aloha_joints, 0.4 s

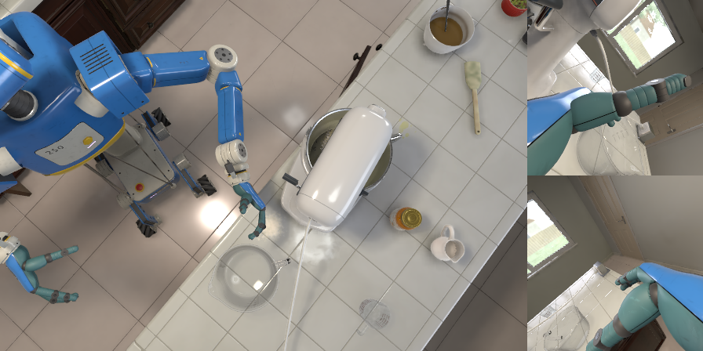R joints -12 128 42 141 66 -42 168, 476 -112 328, 49 77 -40, 77 -60 -21, 96, tips 15 -12 123, 21 106 124, 4 106 125. L joints 10 63 -5 118 41 -29 129, 622 273 196, 58 -81 -1, -78 -57 26, 50, tips 114 -9 69, 21 -74 125, 4 -74 125. Torso joints 605. Base. Camera 664 318 1229, -13 9 -99, 57 82 0
[0.176, 1.103, -0.093, 2.056, 0.712, -0.498, 2.245, 0.52, 0.114, -0.009, 0.069, 0.021, -0.074, 0.125, 0.004, -0.074, 0.125, -0.216, 2.235, 0.728, 2.468, 1.149, -0.740, 2.939, 1.00, 0.015, -0.012, 0.123, 0.021, 0.106, 0.124, 0.004, 0.106, 0.125, 0.605, 0.000, 0.000, 0.000]

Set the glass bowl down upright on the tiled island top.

done
